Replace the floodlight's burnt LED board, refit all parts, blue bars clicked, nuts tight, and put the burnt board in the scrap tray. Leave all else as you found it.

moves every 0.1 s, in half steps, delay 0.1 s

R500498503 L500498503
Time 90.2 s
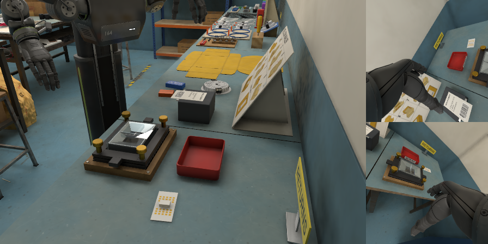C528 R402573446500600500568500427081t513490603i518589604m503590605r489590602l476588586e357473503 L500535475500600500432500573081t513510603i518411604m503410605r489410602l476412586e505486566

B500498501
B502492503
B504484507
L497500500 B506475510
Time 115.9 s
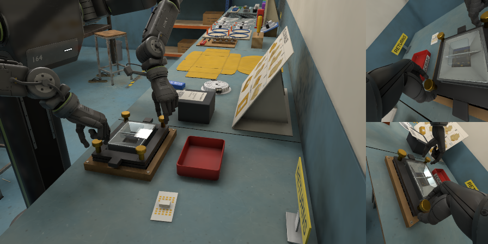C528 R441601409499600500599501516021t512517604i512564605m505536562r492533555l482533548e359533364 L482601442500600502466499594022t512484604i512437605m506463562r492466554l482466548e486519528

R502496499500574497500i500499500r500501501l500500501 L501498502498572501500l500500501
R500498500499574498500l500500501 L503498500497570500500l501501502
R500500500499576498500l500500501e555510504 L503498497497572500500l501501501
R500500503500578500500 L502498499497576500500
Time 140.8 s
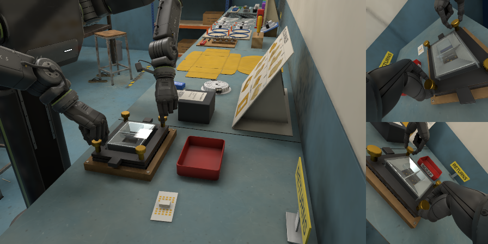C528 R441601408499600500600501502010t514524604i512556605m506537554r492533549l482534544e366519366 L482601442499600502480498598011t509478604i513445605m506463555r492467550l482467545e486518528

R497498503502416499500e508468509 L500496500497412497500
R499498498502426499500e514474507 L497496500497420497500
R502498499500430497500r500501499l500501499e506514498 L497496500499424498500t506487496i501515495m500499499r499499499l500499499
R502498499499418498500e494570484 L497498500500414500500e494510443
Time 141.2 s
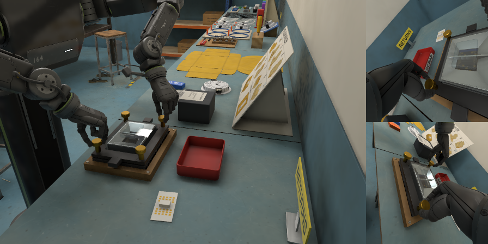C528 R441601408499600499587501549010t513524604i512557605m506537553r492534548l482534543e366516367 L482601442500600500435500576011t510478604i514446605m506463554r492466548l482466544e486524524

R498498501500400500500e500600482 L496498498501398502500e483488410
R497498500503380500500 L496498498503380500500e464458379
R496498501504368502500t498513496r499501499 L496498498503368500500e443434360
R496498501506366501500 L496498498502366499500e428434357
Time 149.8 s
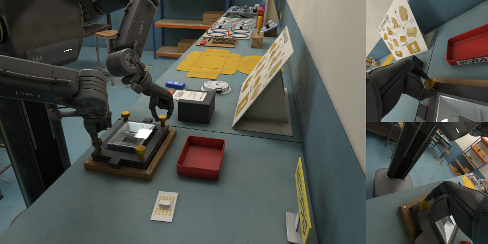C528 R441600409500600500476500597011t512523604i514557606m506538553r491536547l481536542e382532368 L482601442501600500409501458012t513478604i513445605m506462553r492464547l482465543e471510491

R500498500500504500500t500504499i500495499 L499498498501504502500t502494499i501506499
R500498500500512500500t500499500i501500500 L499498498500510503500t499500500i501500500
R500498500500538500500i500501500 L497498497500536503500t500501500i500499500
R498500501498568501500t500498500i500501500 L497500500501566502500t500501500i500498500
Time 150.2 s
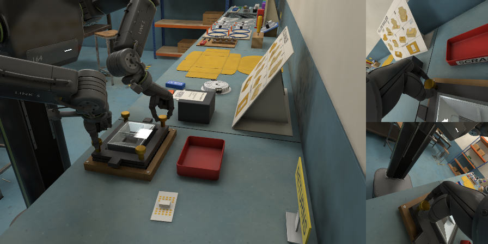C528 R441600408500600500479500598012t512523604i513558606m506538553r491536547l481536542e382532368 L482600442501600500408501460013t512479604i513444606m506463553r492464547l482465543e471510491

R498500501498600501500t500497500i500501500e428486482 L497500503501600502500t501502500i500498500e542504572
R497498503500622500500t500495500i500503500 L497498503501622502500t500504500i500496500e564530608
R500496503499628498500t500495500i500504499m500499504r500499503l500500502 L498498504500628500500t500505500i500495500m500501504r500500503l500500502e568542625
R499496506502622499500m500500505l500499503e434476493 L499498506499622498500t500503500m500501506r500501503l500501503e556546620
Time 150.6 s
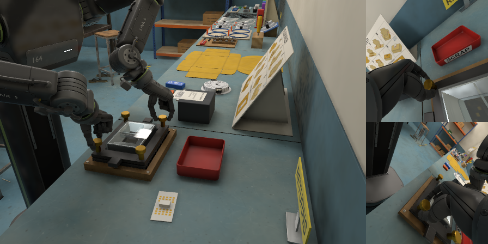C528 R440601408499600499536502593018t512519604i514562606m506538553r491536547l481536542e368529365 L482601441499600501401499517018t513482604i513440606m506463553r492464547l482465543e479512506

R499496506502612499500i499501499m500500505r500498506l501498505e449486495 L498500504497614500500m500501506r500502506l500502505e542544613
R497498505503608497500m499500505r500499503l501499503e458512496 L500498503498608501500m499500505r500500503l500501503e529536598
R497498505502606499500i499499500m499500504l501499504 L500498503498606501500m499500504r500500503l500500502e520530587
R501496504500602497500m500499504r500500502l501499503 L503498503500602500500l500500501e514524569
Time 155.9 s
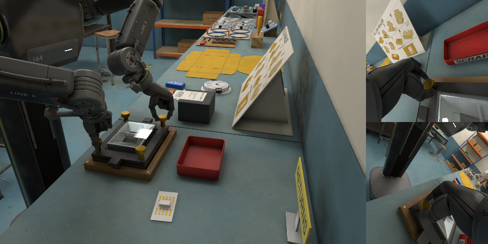C528 R441600408501600500478500598010t512525604i513557605m505538553r492535547l482535543e382532368 L482601442500600499409499459012t511477604i513445605m505463553r492465547l482465543e472512491

Rt501510497i502484495 L496498498
Rt501511497i502483495 Lt505487497r499499500
L498498501500500500500
hold
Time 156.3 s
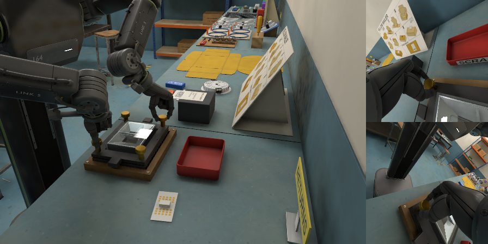C528 R441600408500600500477500597010t512524604i512557605m505538553r492536547l482535543e382532368 L482601442500600500410500457012t511477604i513445605m505463553r492465547l482465543e472512491

R497498500
hold
hold
L498498501500500500500
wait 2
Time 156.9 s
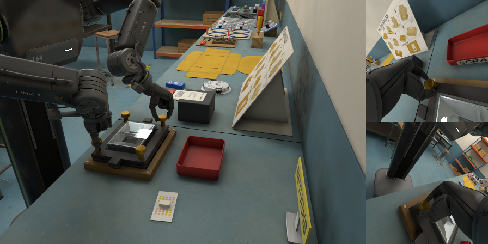C528 R441600408500600500476500597010t511524604i512557605m505538553r492536547l482535543e382532368 L482601442500600499410500457012t512478604i513445605m505463553r491464547l482465543e472511491

hold
R498498501500506500500t501507499i501490498 L497498497501506502500t502491498i501509498
R498498501500518500500t500501500i500498500 L496498495501518502500t500498500i500501500
R497498500500546500500t500499500i500501500 L496498495501546502500t500501500i500499500
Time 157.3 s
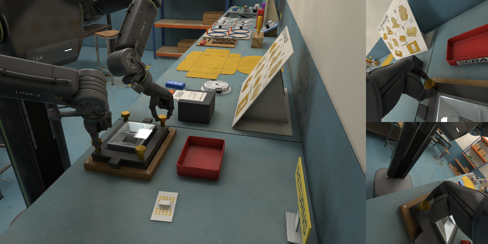C528 R441600408500600500478500598011t511524604i512557605m505538553r492536547l482535543e382532368 L482600442500600499409500459012t512478604i512445605m505463553r491464547l482465543e472511491

R497500500500578500500t500499500i500501500e443494485 L496498498501578502500t500502500i500499500
R497500500500608500500t500498500i500502500 L496500501501608502500t501503500i501499500e541502575
R498498501500626500500t500497500i500501500 L497498503500624500500t500503500i500499500e556516604
R500496503500626500500t501494500i500503499m500499503r500499502l500499502e424478490 L497498503500626500500t500504500i500495499m500501503r500501502l500501502e563544619
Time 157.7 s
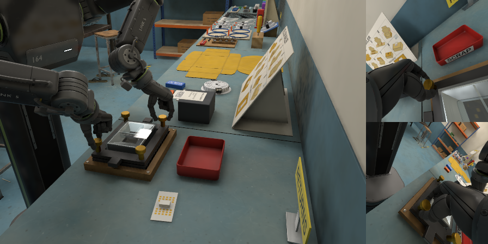C528 R440601408500600499523501597015t511522604i512561606m505538553r492536547l482535543e374531366 L482601441499600501400499503016t512481604i513442606m505463553r491464547l482465543e474509497

R501496504502620499500m500500505r500498503l500498503 L500498503497620500500t500503500i500495499m500501506r500502503e553546620
R499496506502612499500i501502499m500500505r500498506l501498503e451496497 L500498503499614498500i500496500m500501506r501503504l500502505e542546613
R498496507503608497500t501498500i501500500m500500505l501499504e456526495 L501498504497610500500i500499500m500500505r500501505l500500503e528534599
R498496507502608499500m500499504e465554495 L501498504499608498500m500500504r500500504l501500502e519530586
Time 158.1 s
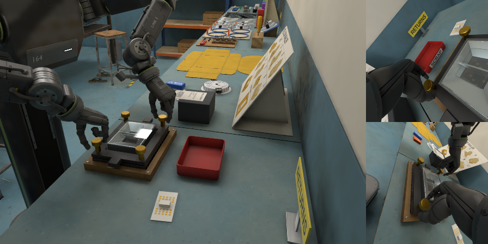C528 R440601408498600499580502561021t512517604i513564605m505537558r492534552l482533546e363527365 L482600441500600501425499566021t512484604i512437605m505464558r492467551l482467546e483516516

R501496502500602497500m500499504r500500502 L501498504498600501500l501500501e511522564
R504496499499592496500r500500502l500500502 L500500503498590501500r500500502l500500501e504506536
R504496499499584496500 L501500502498582501500l500500501
R503498500500578497500 L503498500498576501500m500499501l500500501e495480494
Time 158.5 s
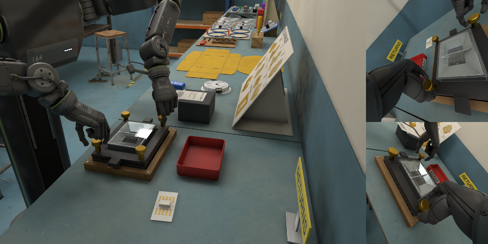C528 R440600408499600500600501503021t512516604i513563605m505536562r492534555l482533550e359535364 L481601442500600502479498598021t512484604i513437605m505464562r491466555l482467548e486518528

R500498500500578497500 L503496497497572500500l500500501e505520509
R498498501500576500500e559508505 L502496499497574500500l500500501
R500498503500576500500e569498508 L500498503497576500500
R501500507500580500500e594468516 L498500504498582501500e508566519
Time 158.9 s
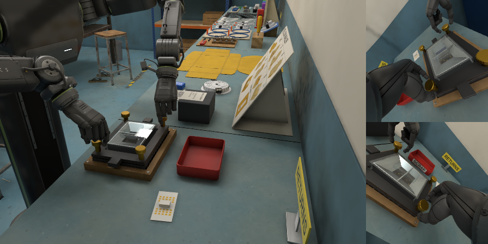C528 R440600408500600500593500464021t512516604i513563605m505536562r492534555l482533550e365537364 L482601441501600501515499599021t512484604i513437605m505463562r491466555l482467549e486520529

R501502507501588502500e634402539 L498498504498590501500l501500501e507584489
R500500503498596501500e659354568 L496498501498600501500
R499498496497602503500e655346592 L498498501498602501500
R496494493494600502500e630376600 L498498501498598501500
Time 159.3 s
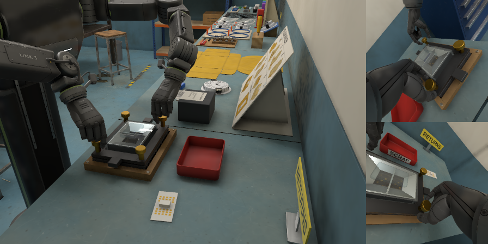C528 R441601410500600502565502424021t512516604i513563605m505536562r492534555l482533550e384526369 L482601441500600501563499578022t512484604i513437605m505463562r491466555l482467550e488534529

R498494494496580501500e589420579 L497498503498576501500
R496496495498548501500 L496498501500546500500
R496498498
R497498500 L497498500
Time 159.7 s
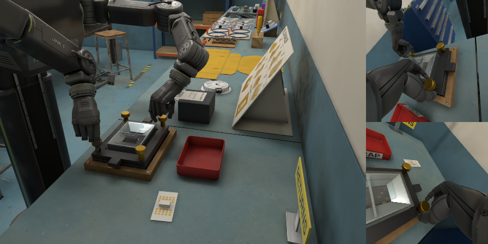C528 R441600409501600500528500404021t512516604i513563605m505536562r492534555l482533550e401510382 L482600441499600500588500547022t512484604i513437605m505463562r491466555l482467550e487540520

hold
hold
R498498501498496501500t500503500i499498500e504492507 L498498501499496498500t500497500i500503500
R497498500498492501500t500504500i499496500e503486510 L500498500499494498500t500496500i500504500
Rt500504500i500496500e502486509 L500498500500494500500t500496500i500504500
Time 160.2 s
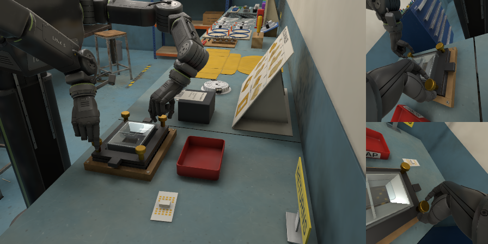C528 R441600408500600500527500404020t512517604i513563605m505536562r492534555l482533550e401509383 L482600441500600500589500546021t512483604i513438605m505463562r491466555l482467550e487540519

Rt500504500i500496500 L498498501500496500500t500496500i500504500
R498500501500496500500t500503500i500496500e502492506 L498498501500494500500t500497500i500504500
R498500501500488500500t500501500i500496500e499486506 L498498501500488500500t500499500i500504500
R498500501500460500500t500499500i500496500 L498500501500460500500t500502500i500504500
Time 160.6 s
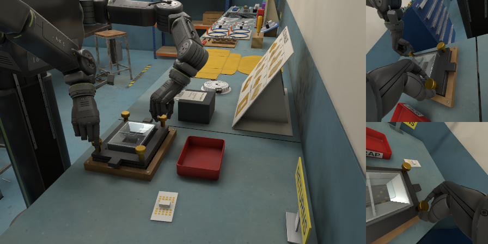C528 R440600408499600500531500405014t513521604i513558605m505536562r492534555l482533550e401507384 L482600441500600500587500549014t512479604i513442605m505463562r491466555l482467550e487539520

R498498501502428499500i500496500 L498500501500428500500t500499500i500501500e507476549
R498498501502396499500t500503500i500498500e412516435 L498500501502394499500t501493499i501505499m500500499r500500499l500500499
R497498503502378499500t500509498i501493498m500500498r500500499l500500499e375548412 L498498501499378498500t501489498i501509498m500500497r500500497l500500498
R496498501499384498500t501514497i502487496m500500497r500500497l501500498e365566412 L496496501497384500500t501489498i501511497e496408527
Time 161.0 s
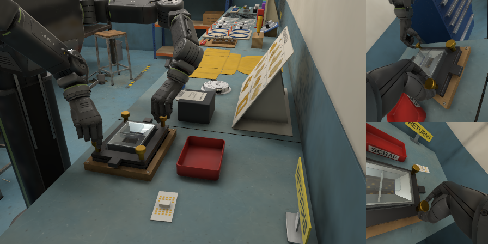C528 R441600408499600500561501420014t513520604i512556606m505536562r492534555l482533550e395505381 L482601441501600501566499575013t512479604i513444605m505463562r491466555l482467550e488536527

R496498498500398497500t501514496i503485495e376564432 L496496501496400501500t501489497i501512496m500500497l501500498e486404499
R497498500500412497500t501514496i503484495m500500497l501500498e395554455 L496496501497414503500t502487496i502512496m500500497r500500498l501500498e486418480
R497498500500414497500t500513497m500500497r500500498l500500498e409544469 L494498502500416503500t503486496i502512496r500500498
R496498501500408500500r500500498l500500498e425532479 L494498502500408503500m500500497r500500498l500500498
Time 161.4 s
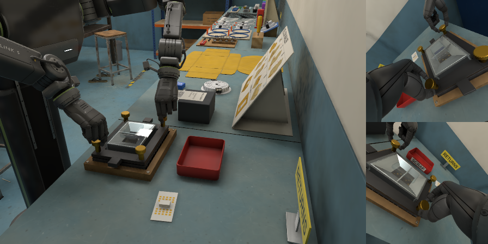C528 R441600408499600500596501471010t514523604i513556605m505536559r492534553l483533548e375515369 L483601441501600501510499600012t511478604i513445605m505463558r492467552l482467547e486520529

R496498501500400500500m500500497r500500498l500500498e451510491 L496496501500398500500r500500498l500500498
R497498503502402499500e484480503 L497496500496400498500t505487497m500500498r500500498
R498498501503414497500t499511497m500500497r500500498l500501498e506470508 L499494498497410497500t506488497i502514496m500500498r500499498l500500498
R500498500502424496500e515484506 L499496498497420497500
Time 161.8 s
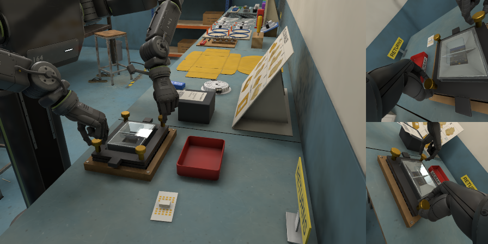C528 R440601408498600499597502526009t513525604i513558605m505536556r492534550l482533546e365517366 L482601442499600502457498590011t510477604i513445605m505463555r492467550l482466545e486521528

R502498499500430497500e499528493 L496496498499424498500
R500500500500414500500t502511497m500501499r500501498l500501499e494578484 L496496498500410500500t505486496i501512496m500499498r500499499l500499499e492510431
R497500500501392502500 L495498497500390500500e479478403
R494498499504372502500 L495498497503372500500e457446367
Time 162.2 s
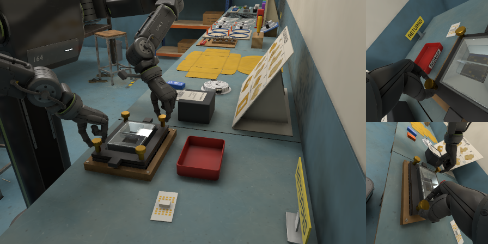C528 R441600408500600498576502565010t514524604i513557605m505537554r492534549l482534544e365520366 L482601442499600500421500562011t510477604i513445605m505463554r492466548l482466543e486525522

R496498501506362501500 L496498498502364499500e435430351
R496498501506370501500t499511497i502483495r499501499l500501499 L496496498503370497500t506487497i502513496r500499499l500499500e426434361
R497498503506384501500 L496496498503384497500e427450384
R497496503503418500500 L497494497502416499500e442466418
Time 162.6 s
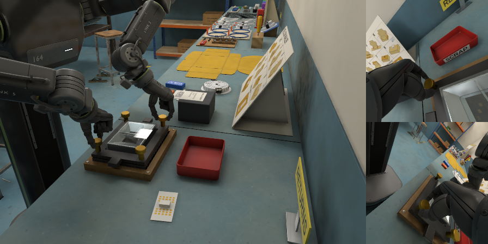C528 R441600408500600498512502599010t513525604i512558605m505537553r492535547l482535543e374530366 L482601442499600499400499493012t510477604i512445605m505462552r492465547l482465543e478515501

R497496503501454502500 L497494497
R497494503 L497492500500480500500e478486477
R498492501 L497490500
R498490501t503512496i503483495r500501500
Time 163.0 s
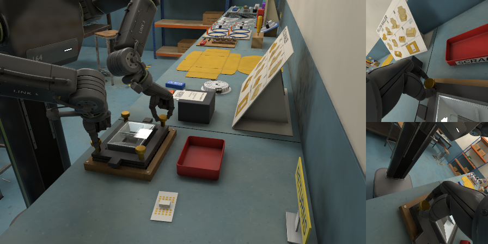C528 R440600408501600500477500597010t512524604i512557605m505537553r491536547l482536543e382531368 L482600441500600499409500458012t512477604i512444605m505462552r492464547l481465543e471510490

hold
hold
Lt499487496
Rt501515496i502486496 L498498504
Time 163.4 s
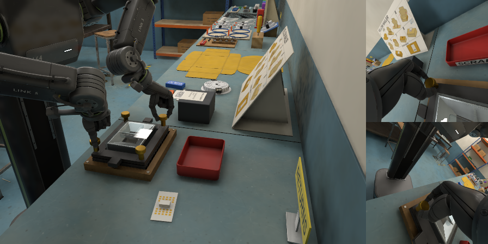C528 R440599408500600500476500597011t513522604i513555605m505537553r491536547l482536543e382530368 L482599441500600500410500457012t515477604i512445605m505462552r492464547l481465543e470509490

hold
hold
hold
R500498503
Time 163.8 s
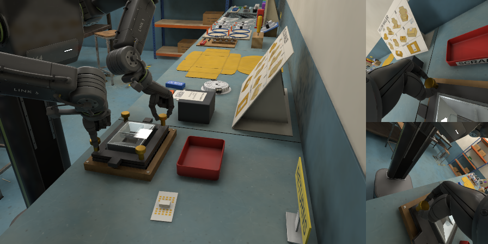C528 R440599408500600500476500597011t513523604i513555606m505537553r491536547l482536543e382530368 L482599441500600500410500457012t514477604i512445605m505462552r492464547l481465543e470509490

R501498504 L498498504
hold
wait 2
R498488501500504500500 L503486503500508500500
R497478497500512500500e490486498 L508476504500518500500t499488496
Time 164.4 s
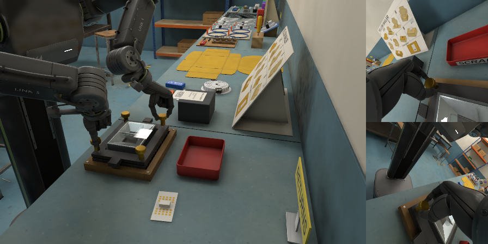C528 R441599408500600500476500597011t513523604i513555606m505537553r491536547l482536543e382530368 L482599441500600500410500457012t514477604i512445605m505462552r492464547l481465543e470509490

R498474478500532500500e467482491 L524474506500544500500
R498478457500554500500 L539480512500568500500e531486562
R498488439500572500500 L551488515500584500500e553508594
R501496432500580500500 L557492515500592500500e561526611
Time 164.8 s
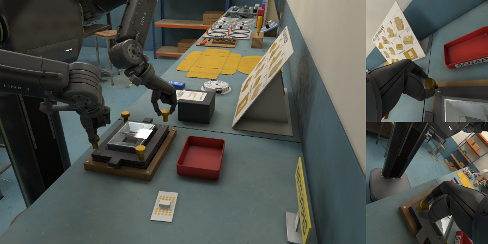C528 R440596404500600500496500600011t513523604i513555606m505537553r491536547l482536543e374528366 L486595442499600500401499483012t512477604i512445605m505462552r492464547l481465543e474505500

R499516436500582500500 L558496517500594500500e561544621
R499534446500584500500 L559500518499594498500e557558627
R497552466500584500500 L561502517499594498500e548568629
R499562483500580500500e461520496 L558508517497594500500e533560611
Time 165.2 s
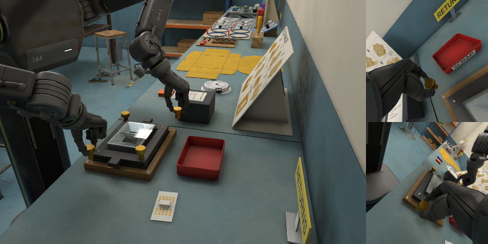C528 R440598394500600500537500593011t513523604i513555606m505537553r491536547l482536543e365529365 L495595444499600501404499530012t512477604i512445605m505462552r492464547l481465543e482510515

R497562497499560498500t503514496i502485495e477526498 L552520516497594500500e522560591
R498556501499536498500e493526498 L541534512497594500500e514556567
R498542504499516498500 L526548509498594501500e510556544
R500530503 L514556504497590500500e508556522
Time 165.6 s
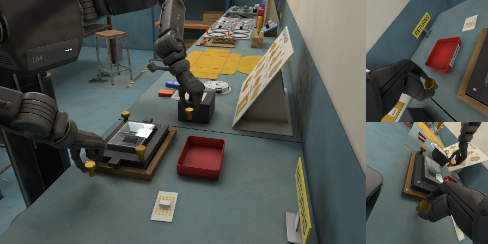C528 R440608392500600500569500572011t514523604i513555605m505537553r491536547l482536543e360532364 L503598446499600501434498575012t512477604i512445605m505462552r492464547l481465543e486520531

L504558502497568500500e506558510
R498506501 L501556502496544498500
L498546501
L498534501
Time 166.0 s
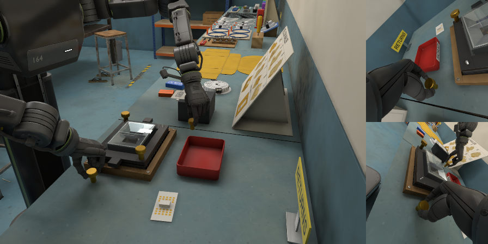C528 R441612392500600500571500570011t515522604i513555605m505537553r491536547l482536543e360534364 L505607446500600501471499596012t512477604i512445605m505462552r492464547l481465543e487529534

L498520501
Rt500515496
hold
hold
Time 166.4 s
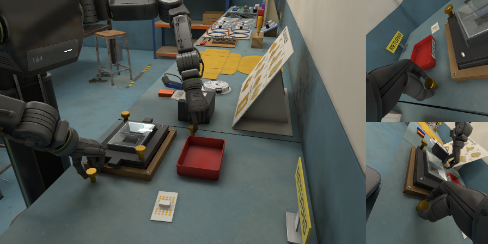C528 R440612392500600500571500570011t514522604i513555605m505537553r491536547l482536543e360534364 L506612446500600500474500597012t512477604i512445605m505462552r492464547l481465543e488533533

hold
Rt501507498i501493498 Lt500494499i501507499
R498498501t501500500i500499500 L498496501t499500500i500501500
R498494501t500499500i500501500 L498494501t500501500i500499500
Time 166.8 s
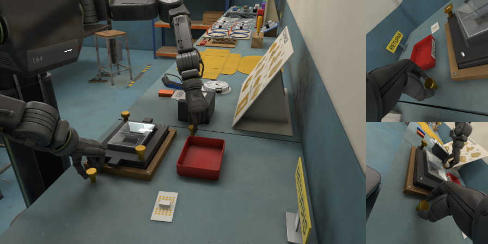C528 R440612392500600500571500571011t514522604i513555605m505537553r491536547l482536543e360534364 L505612446500600500474500597012t512477604i512444605m505462552r492464547l481465543e488533533

R498490501t500499500i500501500 L498490501t500501500i500498500
R500484503t500498500i500502500 L497484503t500502500i500498500
R500474503500504500500t500497500i500502500 L497472503500502500500t500503500i500498500
R500456503500520500500t499495500i500505500m500499503r500499503l500499503e476488499 L497450503500510500500t500503500i500497500
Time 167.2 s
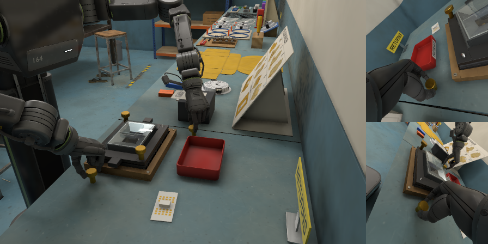C528 R440611392500600500571500571014t514520605i513557606m505537553r491536547l482536543e360534364 L506611446500600500474500597015t512479604i512442605m505462552r492464547l481465543e488532534

R498442501500542500500m500499506e467482501 L496430501500524500500t501503500i500497500m500501504r500502502l500500502
R500434503500566500500t499498500m500499506r500498506e457482502 L480414504500544500500i500497500m500501505r500502505l501502504
R501434504500582500500m500500505r500500503l501499504e461482504 L455414506500564500500m500500505r500501504l501502505
R515440508500590500500m500500504r500500503l500499503 L423436507500578500500t500501500m500500505r500500503l500501503
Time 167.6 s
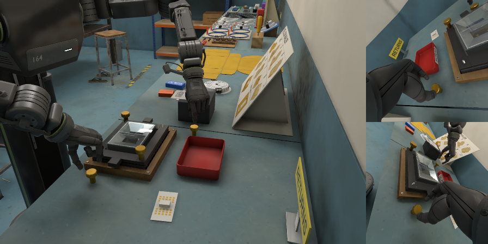C528 R440603392500600499583501556021t513516605i513562606m505536558r491535550l481535545e355531364 L505601446500600501485499599020t512483604i512439605m505463555r492466549l482465545e487529536

R530448511500594500500r500500502 L396464509498584501500m500500505r500500502l500500502
R547466516500596500500l500500501 L378488510498586501500
R559480518500598497500r500500502 L371498511500586503500r500500502l500500501e503520487
R565492519500598497500r500500501l501500501 L368500511501586502500m500500501l500500501
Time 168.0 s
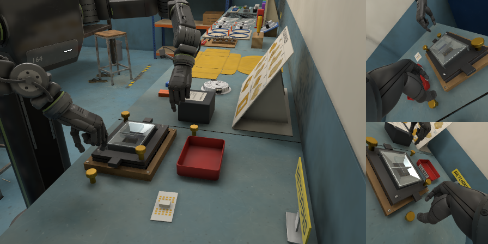C528 R444594393498600499600502506021t513516605i513562606m505536562r491534554l481534548e355528365 L490593447501600500530500595021t512483604i512437605m505463561r492466553l482466548e487531540

R566496520500598497500 L368500511501586502500r500500502
R564498520500598497500r500499501e638490528 L370500509500584500500l501501501
R563498523499598498500l500499501e643474540 L376504510500582500500
R562500521499598498500e648456559 L396514509500574500500
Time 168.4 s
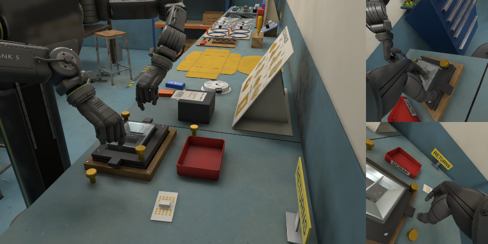C528 R456593396499600501584501446021t513516605i513562606m505536562r492534555l482533549e380526368 L466593449501600500576499565021t512484604i512437605m505463562r492466555l482467550e488534533

R562502521498596501500e648446577 L418530508501562502500
R558512519498596501500e642450592 L450538505501548502500
R552522516498594501500e633460603 L474538503501536502500
R535530510497588500500e608476595 L491528502500522500500
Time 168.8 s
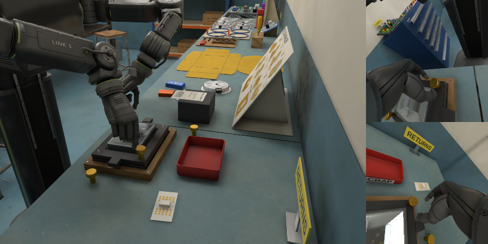C528 R465594399499600501549501413021t513516605i513562606m505536562r492534556l482533550e398520377 L454597450501600500593499537021t512484604i512437605m505463562r492466555l483467550e488537527

R518534506499574498500e578484578 L497518503500512500500
R503528503499552498500e552494556
R498518501499532498500e532498536 L498502501500502500500
Re515498518
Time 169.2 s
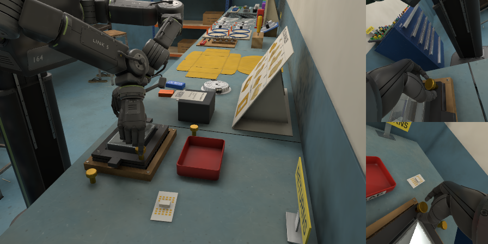C528 R470600400500600501506501400021t513516605i513562606m505536562r492534556l482533550e413516391 L453601450500600500596500527021t512484604i512437605m505463562r492466555l483467550e487540525

R497504500
R498502501500502500500
R498500501
hold
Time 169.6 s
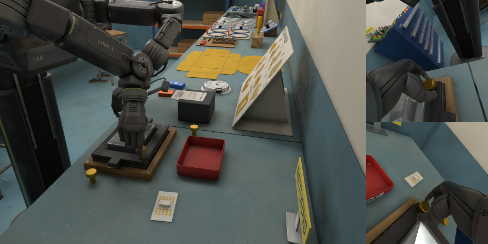C528 R470601400500600500499500400021t513516605i513562606m505536562r492534556l482533550e415516393 L453601450500600500596500527021t512484604i512437605m505463562r492466555l483467550e487540525

hold
hold
R497498500
R496498498 L497500500
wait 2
L497498500
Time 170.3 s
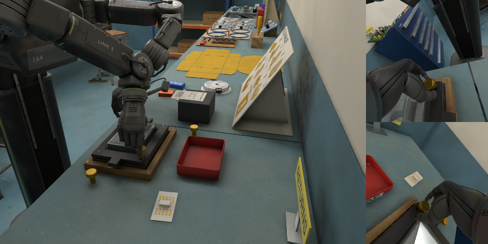C528 R470601400500600500499500400021t513516605i513562606m505536562r492534556l482533550e415516393 L453601450500600500596500527021t512484604i512437605m505463562r492466555l483467550e487540524

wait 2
R498500501500496500500t500505500i500494500 L497500500500496500500t500496500i500505500
R497500500500492500500e501492504 L497500500500494500500
Rt500505500i500494500e502492506 L497500500500494500500i500505500
Rt500505500i500494500 L497498500500496500500t500497501i500506500
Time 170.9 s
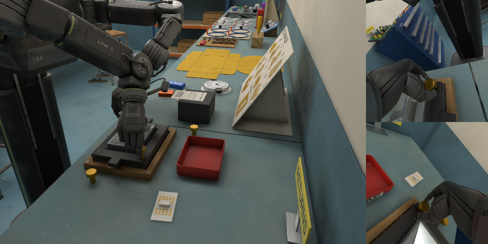C528 R470601400500600500501500400015t513519605i513558606m506536562r492534556l482533550e414515393 L453601450500600500596500529017t512481604i512441605m505463562r492466555l483467550e487540525

R498498501500496500500t499500500i500494500 L498498501500494500500t500497500
R498498501500488500500t500503499i500496499e499488506 L497498500500488500500t500502500i500506500
R498498501500460500500t500509498i501491497m500500499r500500499l501500499 L498500501500460500500t501496499i501504499
R498498501500428500500t501515496i502487495m500500497r500500497l501500498 L498500501499428498500t501490498i502510497m500500498r500500499l500500499e503476544
